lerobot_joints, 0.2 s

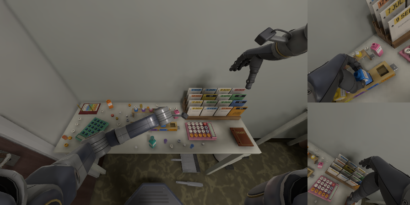R joints 68 92 -50 96 80 -96 24, 484 -343 434, 0 0 -100, 100 0 0, 96, tips 15 -12 123, 21 106 124, 4 106 125, -13 107 122, -28 104 102. L joints 2 45 -68 83 8 -83 66, 502 -64 95, 0 -2 -100, -100 1 0, 26, tips 15 -25 124, 24 -66 125, 7 -66 125, -10 -42 56, -22 -42 51. Torso joints 635. Base. Head 0 48. Camera 113 -2 694, 67 0 -74, 0 -100 0
{"right_j1.pos": 68.1, "right_j2.pos": 92.4, "right_j3.pos": -50.0, "right_j4.pos": 95.6, "right_j5.pos": 79.6, "right_j6.pos": -96.2, "right_j7.pos": 23.8, "right_grip.pos": 100, "right_thumb_x.pos": 14.9, "right_thumb_y.pos": -12.0, "right_thumb_z.pos": 123.1, "right_index_x.pos": 21.1, "right_index_y.pos": 105.6, "right_index_z.pos": 124.2, "right_middle_x.pos": 3.9, "right_middle_y.pos": 106.3, "right_middle_z.pos": 125.3, "right_ring_x.pos": -12.5, "right_ring_y.pos": 106.7, "right_ring_z.pos": 121.6, "right_little_x.pos": -28.1, "right_little_y.pos": 104.4, "right_little_z.pos": 102.2, "left_j1.pos": 1.5, "left_j2.pos": 45.0, "left_j3.pos": -68.4, "left_j4.pos": 82.6, "left_j5.pos": 8.0, "left_j6.pos": -83.3, "left_j7.pos": 66.5, "left_grip.pos": 28, "left_thumb_x.pos": 15.0, "left_thumb_y.pos": -24.7, "left_thumb_z.pos": 124.4, "left_index_x.pos": 24.0, "left_index_y.pos": -66.1, "left_index_z.pos": 125.4, "left_middle_x.pos": 6.6, "left_middle_y.pos": -66.0, "left_middle_z.pos": 125.2, "left_ring_x.pos": -9.9, "left_ring_y.pos": -42.2, "left_ring_z.pos": 55.9, "left_little_x.pos": -21.8, "left_little_y.pos": -42.0, "left_little_z.pos": 50.9, "t1.pos": 634.6, "forward.pos": 0.0, "left.pos": 0.0, "turn_left.pos": 0.0, "pan.pos": 0.0, "tilt.pos": 48.0}

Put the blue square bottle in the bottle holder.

{"right_j1.pos": 68.1, "right_j2.pos": 92.4, "right_j3.pos": -50.0, "right_j4.pos": 95.6, "right_j5.pos": 79.6, "right_j6.pos": -96.2, "right_j7.pos": 23.8, "right_grip.pos": 100, "right_thumb_x.pos": 14.9, "right_thumb_y.pos": -12.0, "right_thumb_z.pos": 123.1, "right_index_x.pos": 21.1, "right_index_y.pos": 105.6, "right_index_z.pos": 124.3, "right_middle_x.pos": 3.9, "right_middle_y.pos": 106.3, "right_middle_z.pos": 125.3, "right_ring_x.pos": -12.6, "right_ring_y.pos": 106.7, "right_ring_z.pos": 121.6, "right_little_x.pos": -28.1, "right_little_y.pos": 104.3, "right_little_z.pos": 102.2, "left_j1.pos": 1.6, "left_j2.pos": 44.4, "left_j3.pos": -68.7, "left_j4.pos": 81.9, "left_j5.pos": 7.5, "left_j6.pos": -82.4, "left_j7.pos": 66.7, "left_grip.pos": 12, "left_thumb_x.pos": 17.0, "left_thumb_y.pos": -46.1, "left_thumb_z.pos": 118.2, "left_index_x.pos": 22.0, "left_index_y.pos": -55.0, "left_index_z.pos": 122.3, "left_middle_x.pos": 6.0, "left_middle_y.pos": -54.8, "left_middle_z.pos": 121.2, "left_ring_x.pos": -10.0, "left_ring_y.pos": -42.4, "left_ring_z.pos": 55.7, "left_little_x.pos": -21.5, "left_little_y.pos": -42.0, "left_little_z.pos": 50.7, "t1.pos": 634.6, "forward.pos": 0.0, "left.pos": 0.1, "turn_left.pos": 0.0, "pan.pos": -0.1, "tilt.pos": 48.0}
